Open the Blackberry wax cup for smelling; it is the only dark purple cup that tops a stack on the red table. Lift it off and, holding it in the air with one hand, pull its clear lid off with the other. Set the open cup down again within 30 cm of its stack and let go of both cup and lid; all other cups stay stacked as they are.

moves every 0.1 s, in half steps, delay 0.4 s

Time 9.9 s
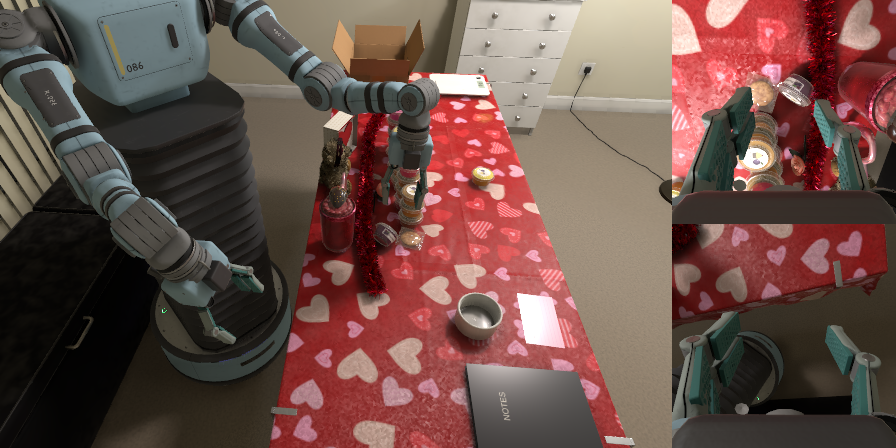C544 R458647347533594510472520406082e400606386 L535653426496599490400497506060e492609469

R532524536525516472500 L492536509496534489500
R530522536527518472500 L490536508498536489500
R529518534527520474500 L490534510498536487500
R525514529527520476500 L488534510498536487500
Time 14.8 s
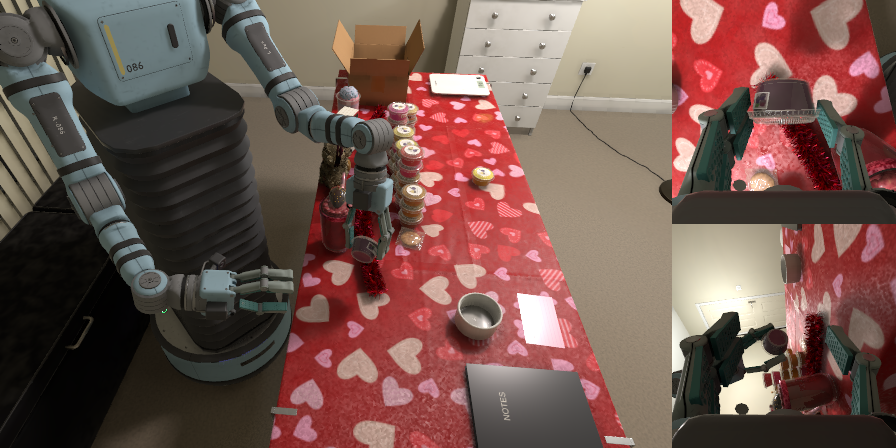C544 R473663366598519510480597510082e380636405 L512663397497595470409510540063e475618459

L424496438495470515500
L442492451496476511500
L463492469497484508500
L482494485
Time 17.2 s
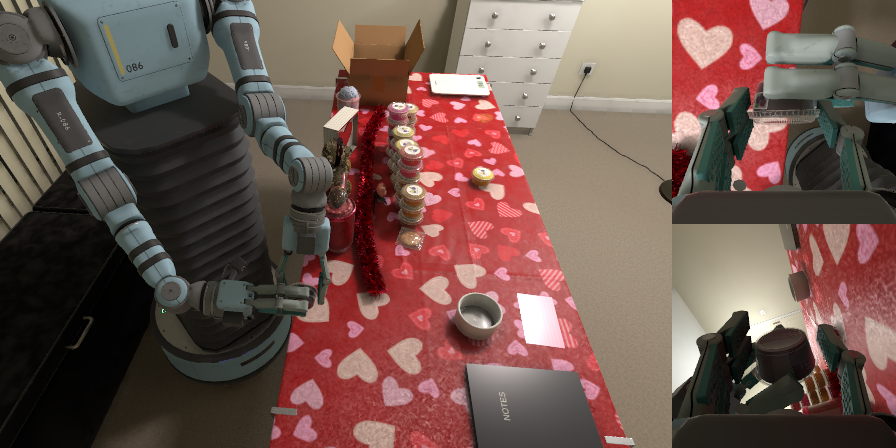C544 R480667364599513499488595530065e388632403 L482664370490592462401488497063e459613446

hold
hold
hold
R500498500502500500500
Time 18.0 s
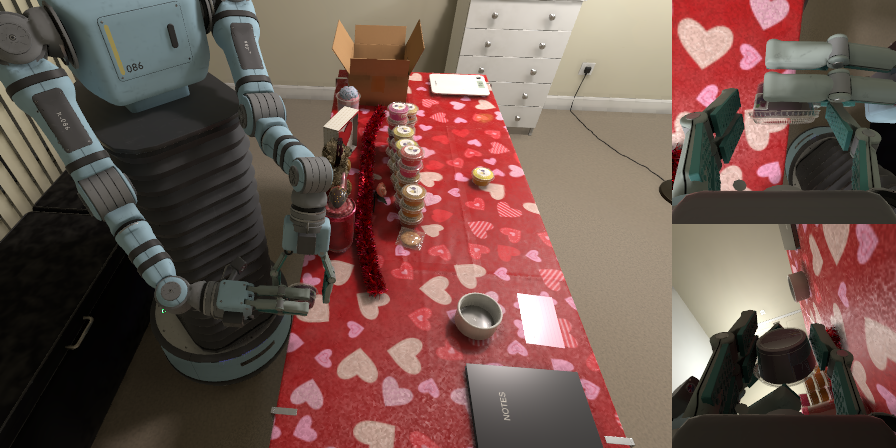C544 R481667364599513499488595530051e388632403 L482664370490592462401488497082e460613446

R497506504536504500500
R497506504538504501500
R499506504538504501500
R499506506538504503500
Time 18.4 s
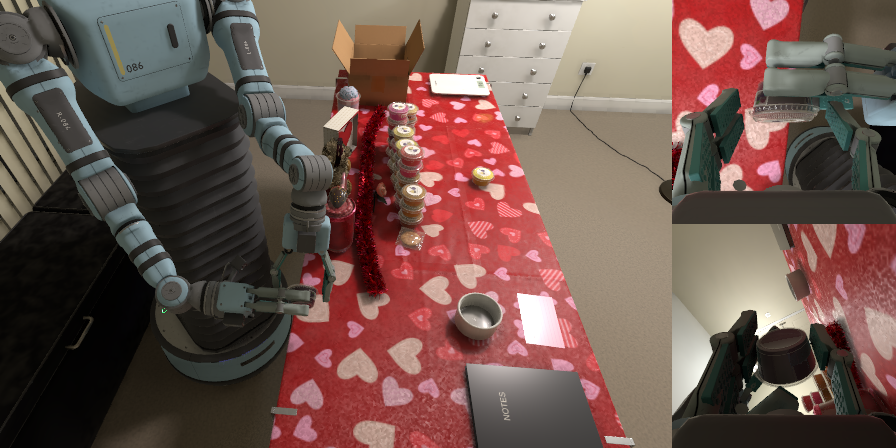C544 R480668364599513499488590542051e388632404 L482664371490592461401488497082e459613446

R499506506536506502500
R499506506536506500500
R499504508536504500500
R499504508538504501500 L500498500
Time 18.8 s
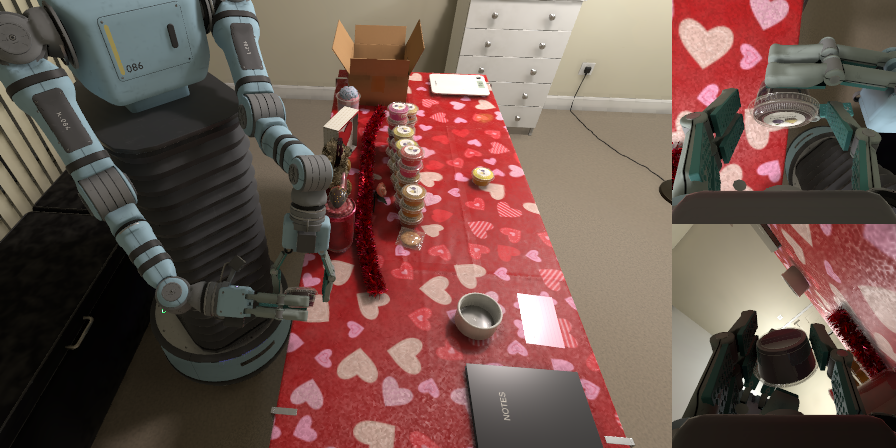C544 R480670365599514499490573567051e388632404 L482664371490592462401488497082e459613446

R499504508538504501500
R499504508538504501500
R499504508534504502500
R499502506528504501500
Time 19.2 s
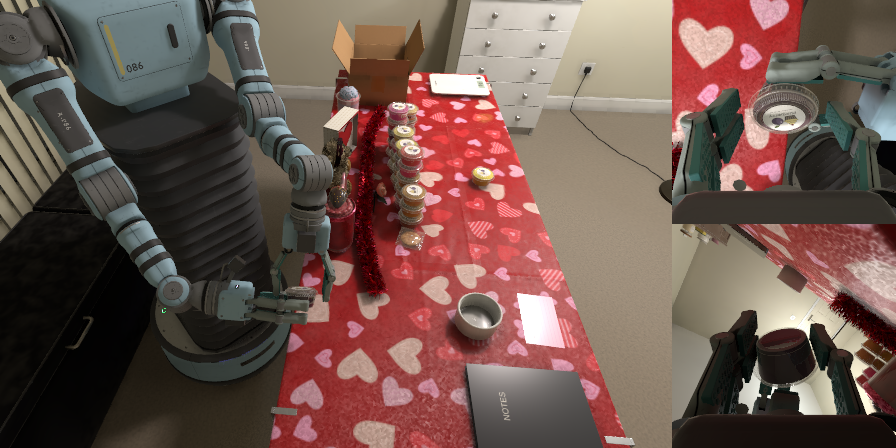C544 R480671366599515500492555583051e387632404 L482664371490592462401488497082e459613446

R499500504522502500500
R500500502512502500500
hold
R500500502502500500500
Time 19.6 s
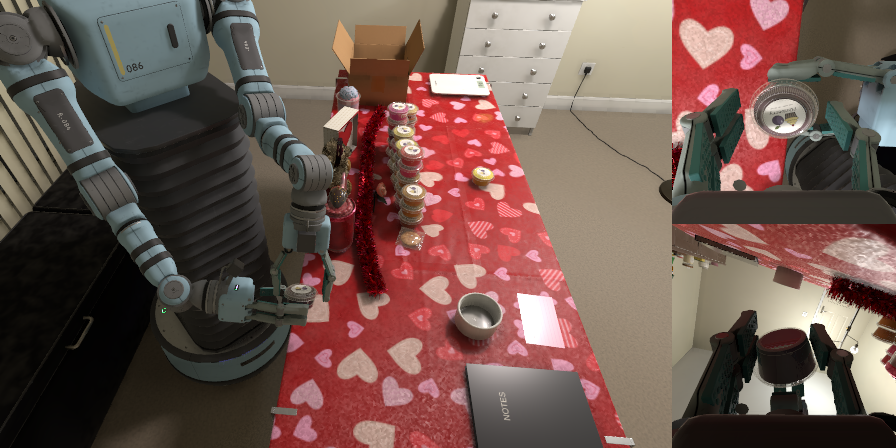C544 R480672368599516501494527596051e387633405 L482663371490592462401488497082e459613446

hold
hold
R500498500 L500500500500500500479
hold
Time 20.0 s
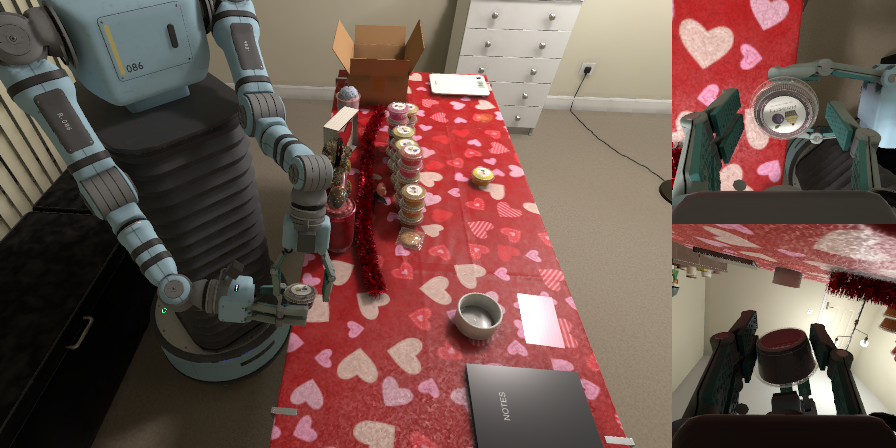C544 R480672368599516501496520598051e387633406 L482663371490592462401488497082e459613446

hold
hold
hold
hold
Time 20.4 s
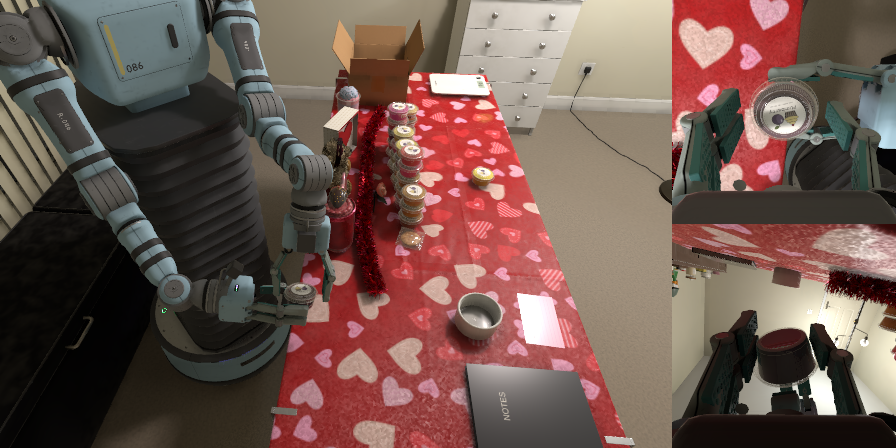C544 R480672368599516501496519598051e387633406 L482663371490592462401488497079e459613446

R500500500498500500492 L500500502500500500494
hold
R500500500500500500500
hold
hold
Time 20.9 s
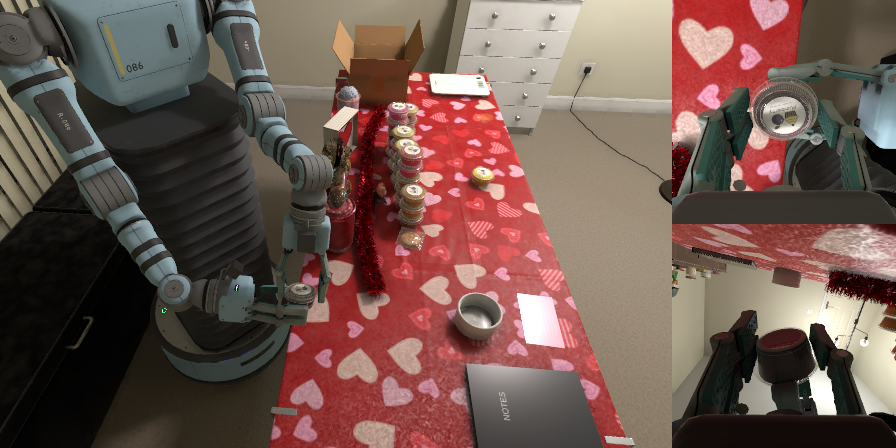C544 R480672368599516501496519598051e387633406 L482663371490592462401488497064e459613446

R500498500500500500504 L500498500
hold
hold
R500500500
hold
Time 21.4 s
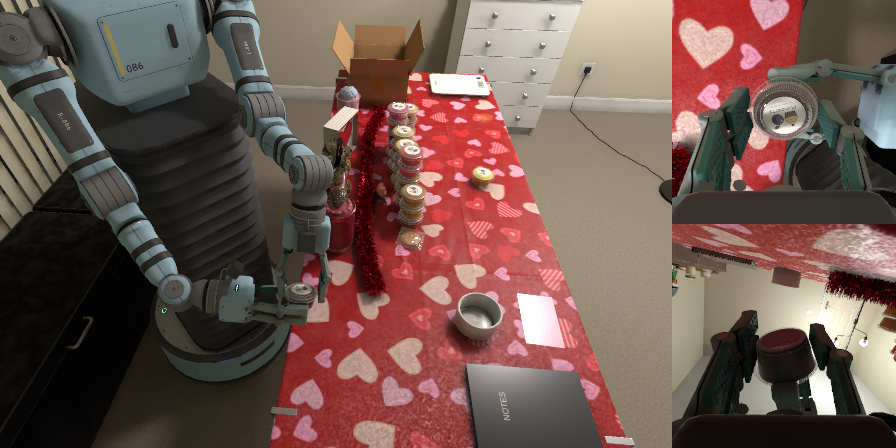C544 R480672368599516501495519598050e387633405 L482664371490592461401488497064e459613446

hold
L500496502
L499492504
L501482508
L502474511
L502474513
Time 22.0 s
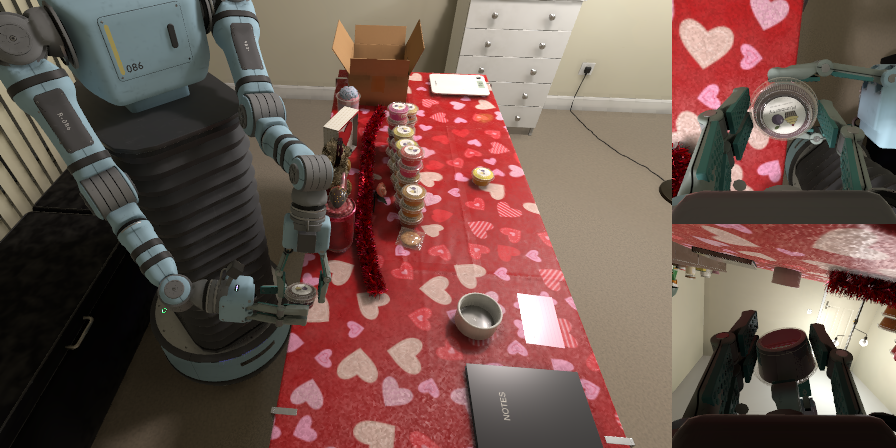C544 R480672368599516501495519598050e387633405 L482663371490592462401488497064e459613446

L502480511502500500500
L501488506
hold
hold
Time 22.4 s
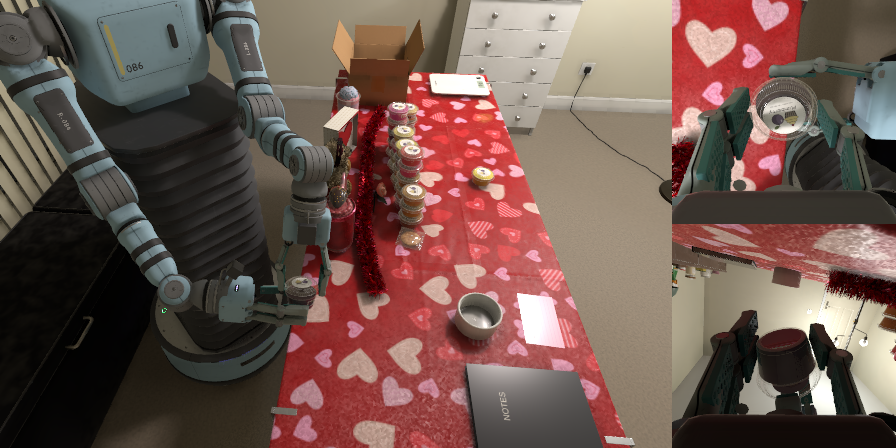C544 R480672368599516501495519598050e387633405 L482659372490592461401488497064e459614447

hold
L513498508
L524498523
L539500542502498500500
L547506557506496499500
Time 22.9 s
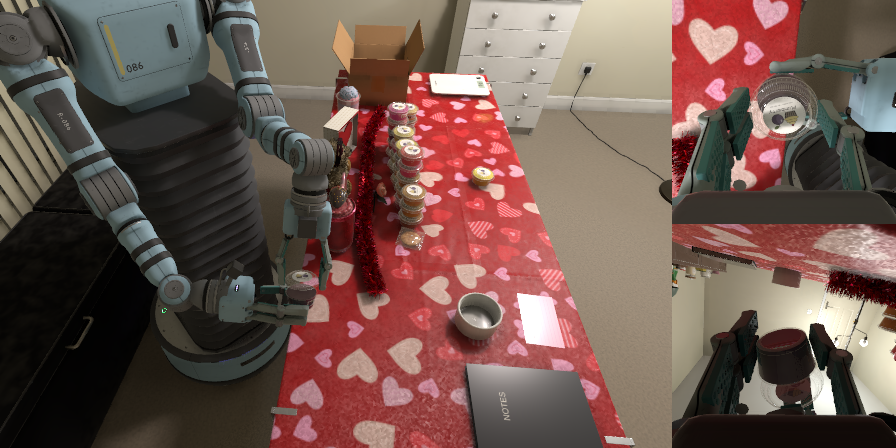C544 R480672368599516501495519598050e387633405 L482657373490592462401488497064e459615447

L539526564514490500500
L522550559522486500500
L504572545529482497500
L488582530534482494500
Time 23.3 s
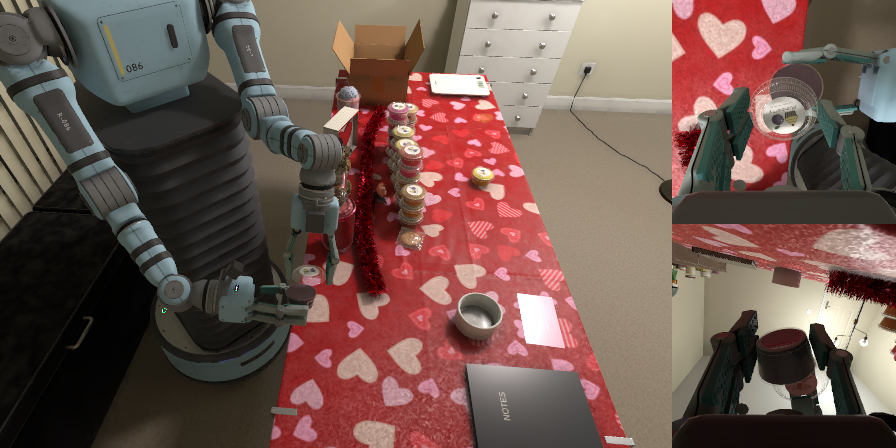C544 R480672368599516502495519598050e387633405 L487657378490592462401488496064e461617449

L477586516530488489500
L470586509527492486500
L473574503516496489500
L481558503507500493500
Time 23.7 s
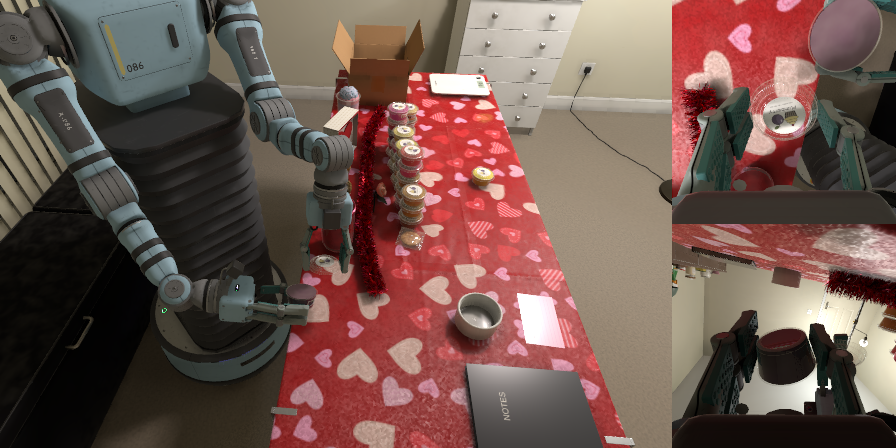C544 R480672368599516501495519598050e387633405 L493664388493596471401489488064e463620453

L492538501
L498522500500500498520
hold
hold
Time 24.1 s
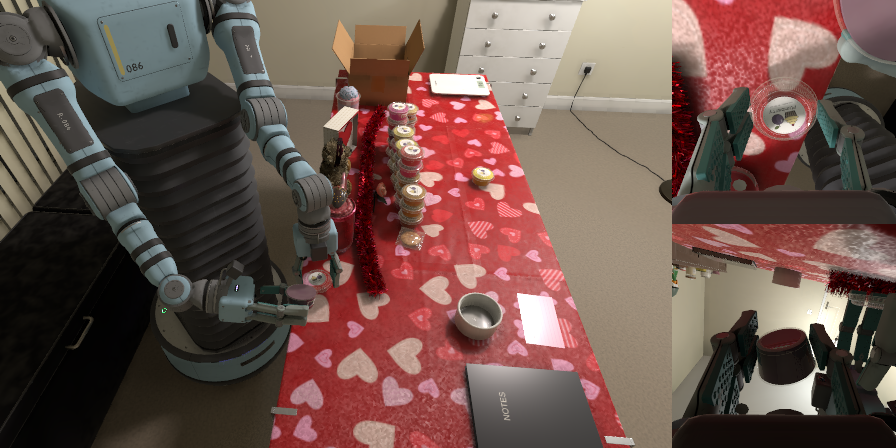C544 R480672368599516501495519598050e387633405 L488682392500600492402499478064e459617449

hold
hold
hold
L500492500
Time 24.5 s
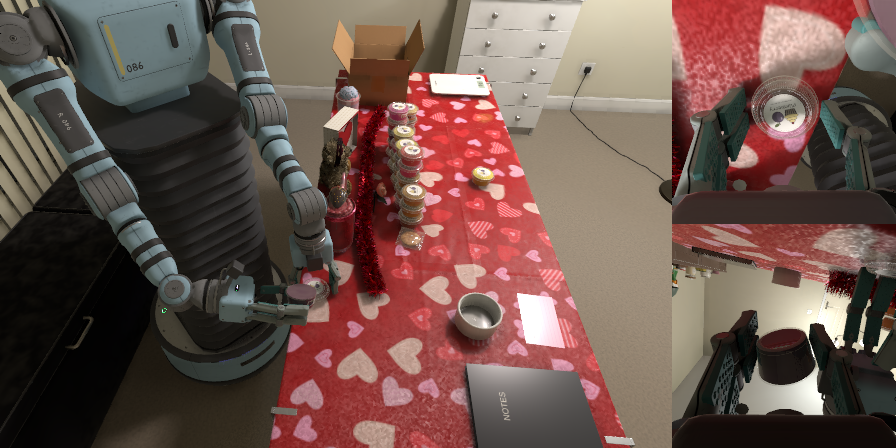C544 R480672368599516501495519598050e387633405 L486690392503600494402502478079e460615447

L500480500
L500456498495500503500
L503436496493502507500
L505418493490506512500
L508408487485512518500
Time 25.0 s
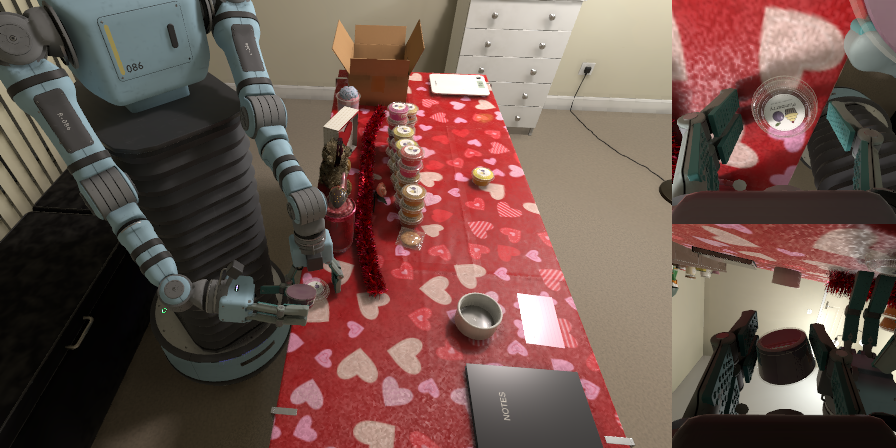C544 R480672368599516501495519598050e387633405 L486689392503600494402502478084e460615448

L513408474479518515500
L513416460478520508500
L500432443479518502500
L482454432482512499500
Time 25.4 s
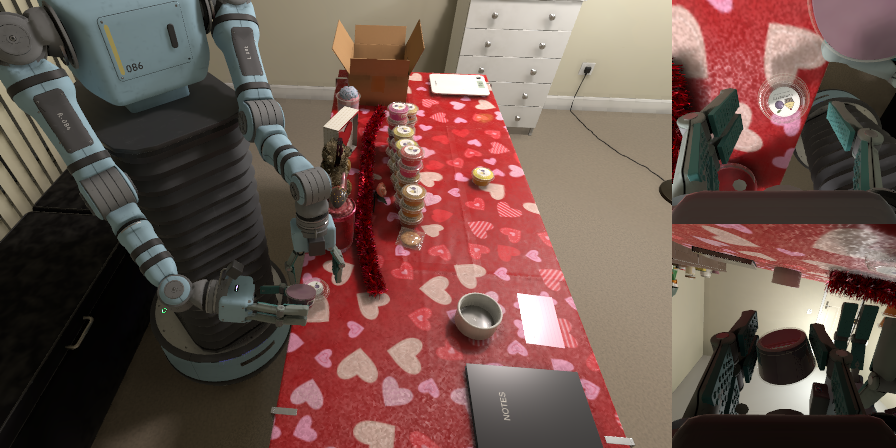C544 R480672368599516502495519598050e387633405 L487676391498599488402496480084e458619450

L468482437488506500500
L464506449
L473526467
L485534479
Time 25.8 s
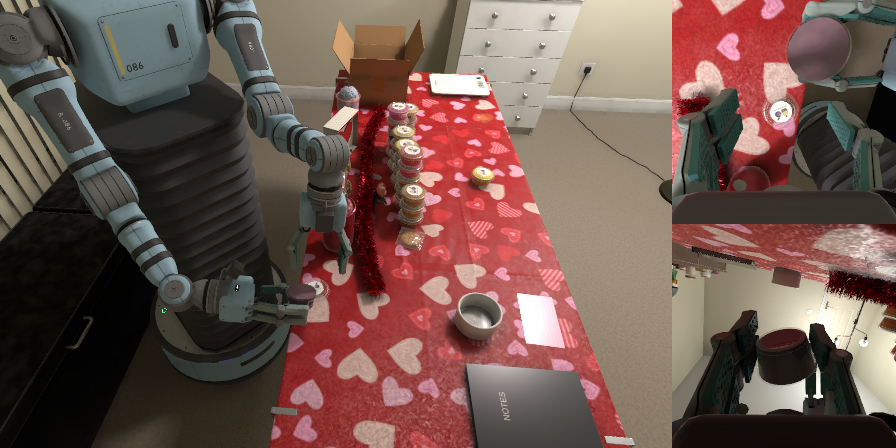C544 R480672368599516501495519598050e387633405 L489660385490597476401488492084e463614448

L494528489
L497518493
L498510498498500498500
hold
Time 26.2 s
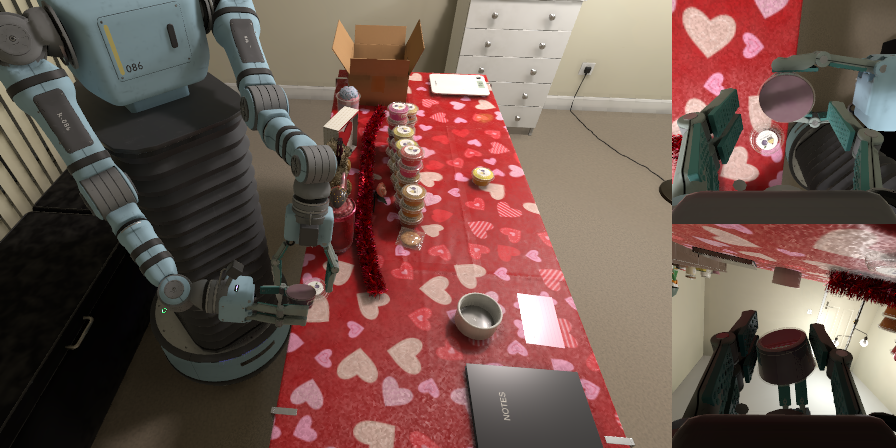C544 R480672368599516501495519598050e387633405 L482659372489595471401488497084e462607443

L500500500
L500500500500500500471
hold
hold
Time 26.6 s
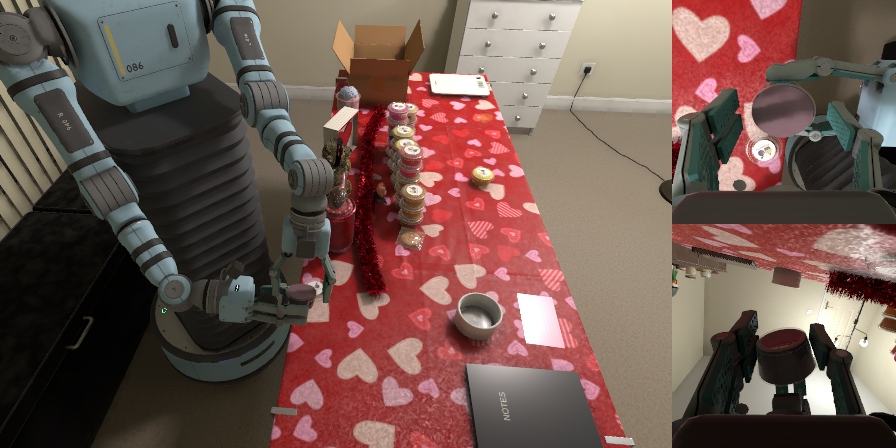C544 R480672368599516501495519598050e387633405 L481664370489595470401488497084e462605442

hold
L500498500
hold
L500500500500500500495
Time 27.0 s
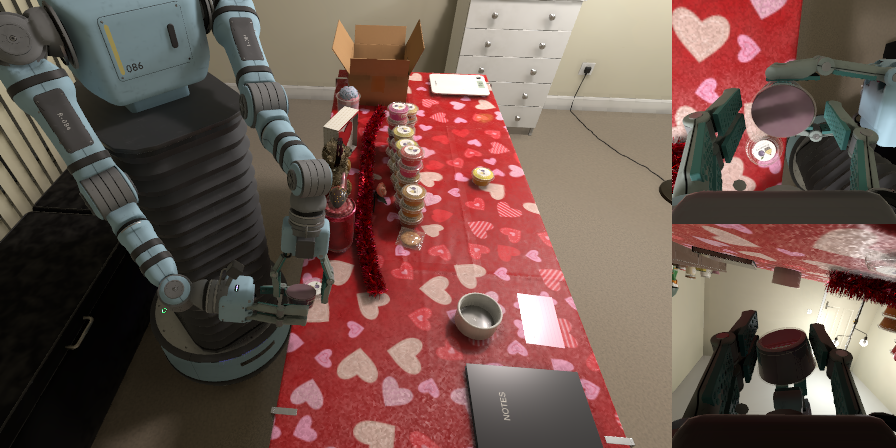C544 R480672368599516501495519598050e387633405 L481664370490595470401488498072e462605442

L500500500
hold
hold
hold
hold
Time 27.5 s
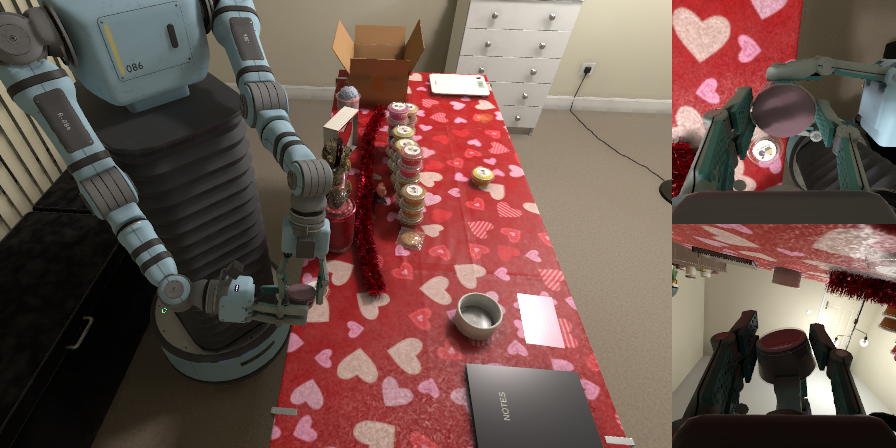C544 R480672368599516501495519598050e387633405 L481664370490595470401488498058e462605442

R500500502500500500534
hold
hold
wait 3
R494498499500500500516 L504500501
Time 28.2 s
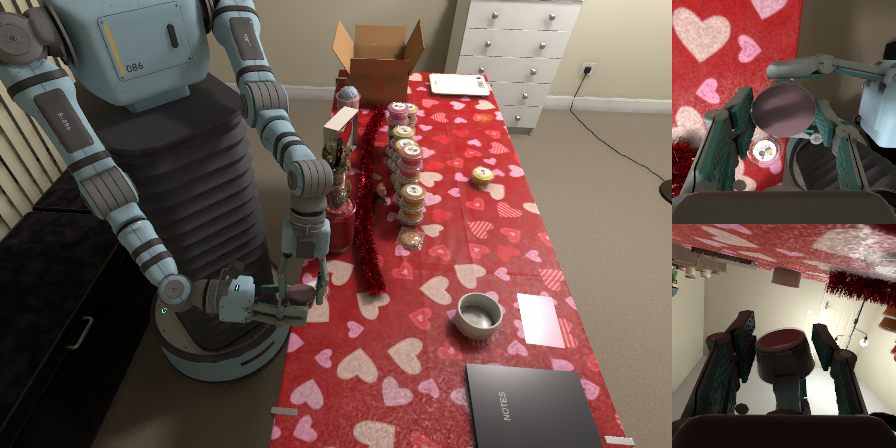C544 R480672368599516501495519598062e387633406 L482664370490595470401488498057e462605442

R488496500 L514500502
R474496499 L527500509500502500500
R458494499 L539502521500504498500
R451492499 L541506530501512494500
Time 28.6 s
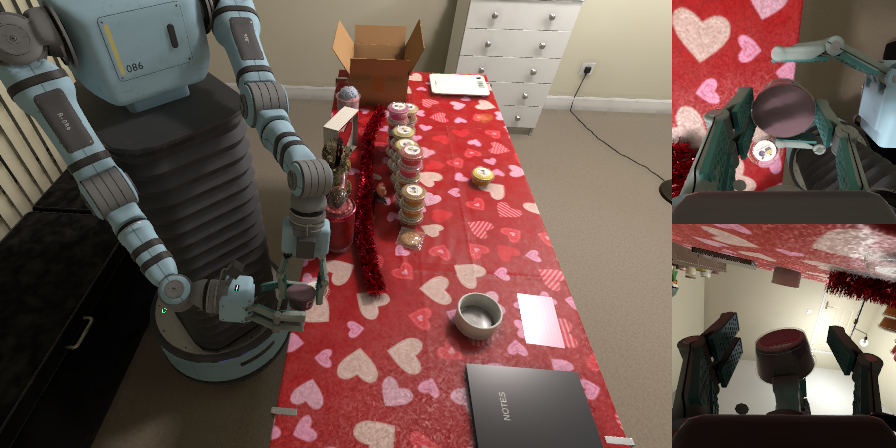C544 R480672368599516501495519598084e387633406 L482664370490595470401488498057e462605442

R459492503 L532512534504522489500
R475494502 L520516534509528485500
R489496502 L512518535509532485500
L510520532509532485500
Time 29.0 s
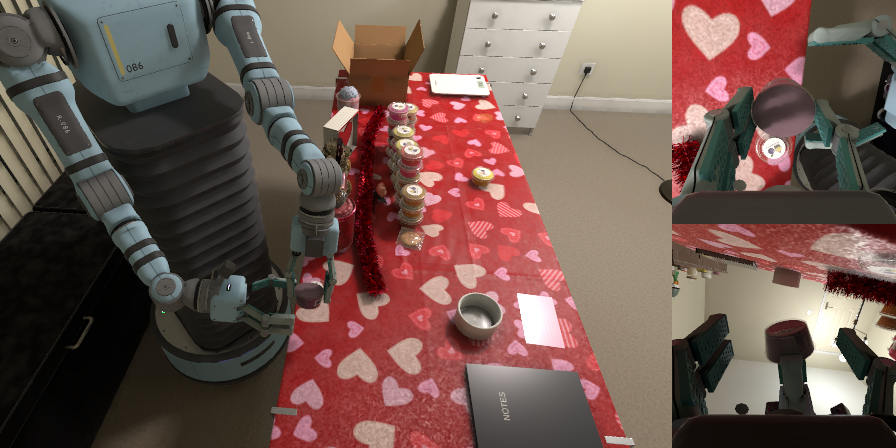C544 R476672368599517501495519598100e382637408 L485664372489595470401488499057e465604443

L510520534510534488500
R500500500 L510518536512534488500
L510516536512534488500
L510516536512534488500
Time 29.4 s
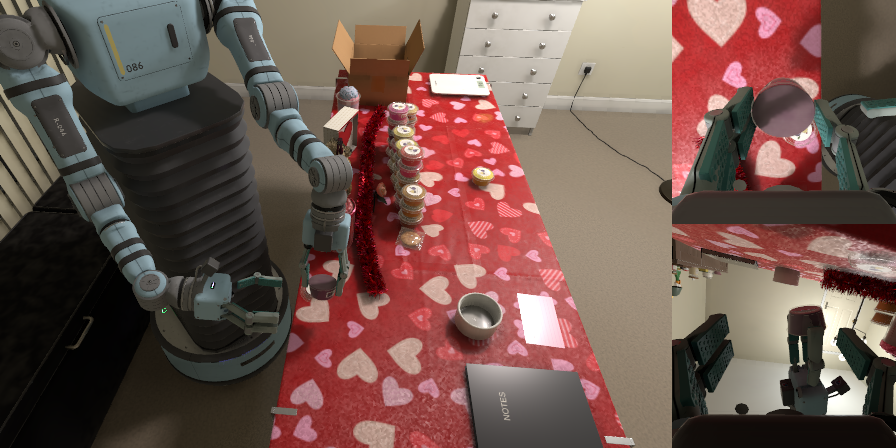C544 R469670368599517501495519598100e376640411 L492667379493597476402497518057e466608446

L510516536512532488500
L510514536512532490500
L509514538514534490500
L509514540516534493500
